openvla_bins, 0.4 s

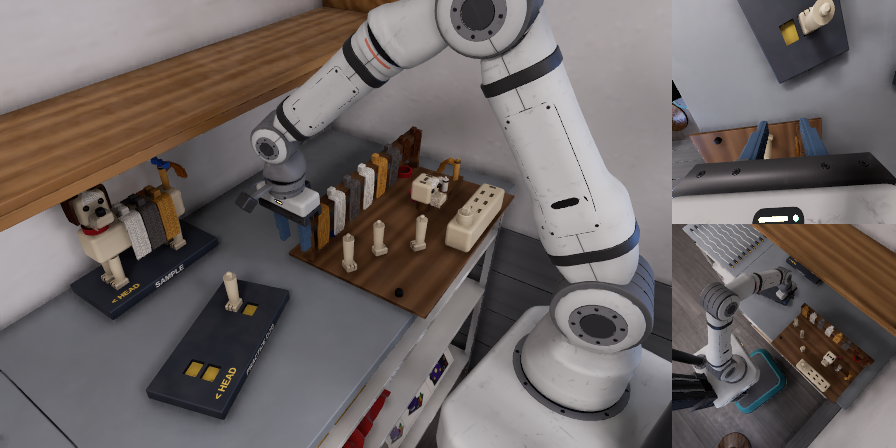R -78 28 913, 6 74 66, -79 -37 49, 42. Base. Camera 699, -2 -80 -60

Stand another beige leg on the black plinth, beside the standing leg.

187 112 156 115 155 159 98 128 128 128
